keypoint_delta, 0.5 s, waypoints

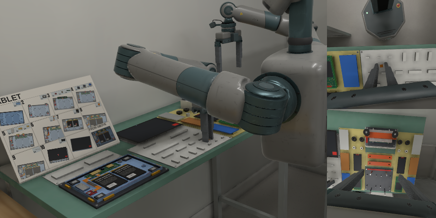R 281 347 1714, 0 100 0, 76 0 65, 128. L 130 540 1342, 0 100 0, -62 0 -78, 22. Base. Camera 548, -2 29 96, 100 8 0

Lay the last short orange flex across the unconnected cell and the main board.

R499500500 L461460477512499506488499494 B500500500
